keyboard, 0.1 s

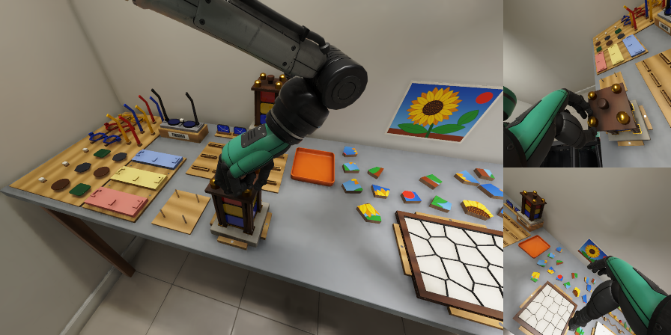R 410 44 188, 0 100 1, 16 -1 99, 96, tips 15 -12 123, 21 106 124, 4 106 125, -13 107 122, -28 104 102. L -16 276 249, 0 100 0, 100 0 6, 25, tips 15 -27 124, 24 -66 126, 6 -67 126, -10 -40 66, -21 -39 59. Base. Head 9 33. Camera 462, -2 68 73, 100 3 0

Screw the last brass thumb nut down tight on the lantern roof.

-
